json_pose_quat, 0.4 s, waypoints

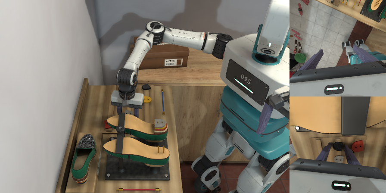R 527 -248 913, 0 0 -100, 77 -64 0, 56. L 323 301 1219, 0 0 -100, 0 -100 0, 128. Camera 908 566 1857, -37 -65 -66, -87 49 0
{"right": {"position": [0.527, -0.248, 0.913], "rotation": [0.001, -0.905, -0.425, -0.001], "gripper": 0.056}, "left": {"position": [0.323, 0.301, 1.219], "rotation": [0.000, 1.000, 0.000, 0.000], "gripper": 0.128}}

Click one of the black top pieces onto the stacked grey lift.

{"right": {"position": [0.527, -0.248, 0.912], "rotation": [0.001, -0.905, -0.425, -0.002], "gripper": 0.030}, "left": {"position": [0.322, 0.301, 1.219]}}
